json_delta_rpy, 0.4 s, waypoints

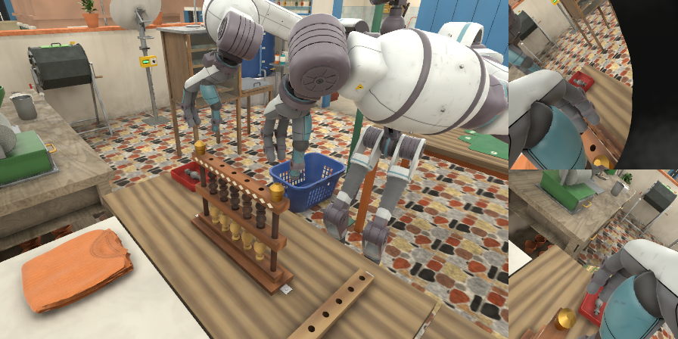R 769 -226 338, 0 0 -100, 6 -100 0, 60, tips 22 18 153, 34 99 154, 9 99 154. L 799 73 337, 0 0 -100, 43 90 0, 60, tips 21 -18 153, 34 -98 154, 9 -99 154. Base. Camera 1247 396 623, -65 -59 -49, -67 74 0

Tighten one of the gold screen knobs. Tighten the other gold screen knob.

{"right": {"position": {"x": -76.4, "y": 6.8, "z": 25.5}, "rotation": {"roll": 0.0, "pitch": 0.3, "yaw": 0.1}, "thumb": {"thumb_x": 0.1, "thumb_y": -0.3, "thumb_z": 0.0}, "index": {"index_x": 0.0, "index_y": 0.2, "index_z": 0.0}, "middle": {"middle_x": 0.0, "middle_y": 0.5, "middle_z": -0.1}}, "left": {"position": {"x": -76.0, "y": 7.1, "z": 25.4}, "rotation": {"roll": -0.1, "pitch": 0.1, "yaw": 0.0}, "thumb": {"thumb_x": -0.3, "thumb_y": 0.5, "thumb_z": 0.0}, "index": {"index_x": 0.0, "index_y": -0.2, "index_z": 0.0}, "middle": {"middle_x": 0.1, "middle_y": -0.1, "middle_z": -0.1}}}
